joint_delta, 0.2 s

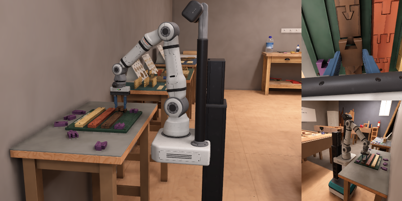R joints 14 2 129 0 49 -105, 402 -87 59, 0 0 -100, 100 1 0, 43. Torso joints 388. Base. Camera -129 1768 505, 18 -96 -21, -98 -18 0

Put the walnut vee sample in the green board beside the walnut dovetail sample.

R499503504500493501491
